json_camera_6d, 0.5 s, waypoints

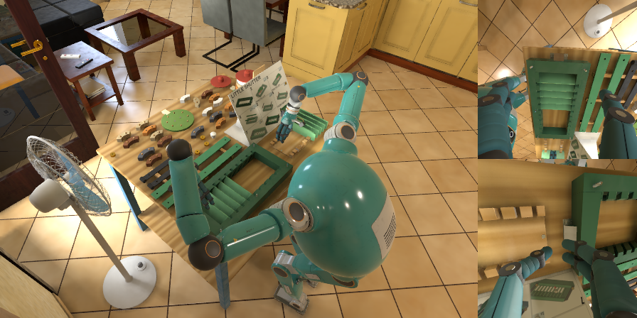R 213 -100 1473, -21 81 56, -63 33 -71, 14, tips 0 -16 146, 12 15 147, -12 15 146. L -158 120 1078, 7 61 79, -76 -48 45, 126, tips 0 75 145, 12 -74 147, -12 -74 147. Base. Camera 1122, 0 -67 -74
{"right": {"position": [0.213, -0.100, 1.473], "rotation": [0.752, 0.494, -0.436, -0.626, 0.327, -0.708], "gripper": 0.014, "thumb": [0.000, -0.016, 0.146], "index": [0.012, 0.015, 0.147], "middle": [-0.012, 0.015, 0.146]}, "left": {"position": [-0.158, 0.120, 1.078], "rotation": [-0.651, 0.626, -0.429, -0.755, -0.479, 0.447], "gripper": 0.126, "thumb": [0.000, 0.075, 0.145], "index": [0.012, -0.074, 0.147], "middle": [-0.012, -0.074, 0.147]}, "base": [0.000, 0.000, 0.000]}

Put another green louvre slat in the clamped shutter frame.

{"right": {"position": [0.322, -0.188, 1.566], "rotation": [0.758, 0.489, -0.432, -0.652, 0.554, -0.517], "gripper": 0.014, "thumb": [0.000, -0.016, 0.146], "index": [0.012, 0.014, 0.147], "middle": [-0.012, 0.015, 0.146]}, "left": {"position": [-0.158, 0.120, 1.078], "rotation": [-0.651, 0.626, -0.429, -0.755, -0.479, 0.447], "gripper": 0.126, "thumb": [0.000, 0.075, 0.145], "index": [0.012, -0.074, 0.147], "middle": [-0.012, -0.074, 0.147]}, "base": [0.000, 0.000, 0.000]}
